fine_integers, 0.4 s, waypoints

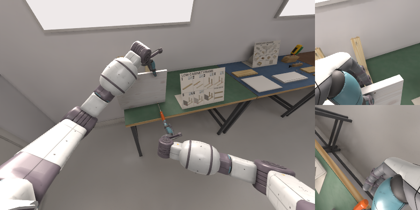R 607 -48 836, 97 22 -7, 3 -42 -91, 44, tips 21 26 153, 34 90 155, 9 91 154. L 860 51 1108, 11 -33 -94, -95 -30 -1, 12, tips 22 -46 152, 33 -78 154, 9 -78 154. Base. Head 2 46. Camera 128 3 1536, 70 3 -72, 4 -100 0
60749,-4787,83571,-16325,8076,-13211,4387,2104,2612,15326,3393,9004,15468,862,9074,15419,85990,5139,110815,23391,-17213,4264,1204,2202,-4554,15155,3307,-7788,15446,861,-7809,15377,0,0,0,365,8016

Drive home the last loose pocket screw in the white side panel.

61085,-4900,82328,-17953,3454,-16805,4383,2117,2603,15325,3391,9005,15465,861,9075,15414,85881,5142,110521,23392,-17194,4186,0,2412,-6751,14324,3120,-6361,14999,788,-6530,14847,1,-2,-1,369,8016
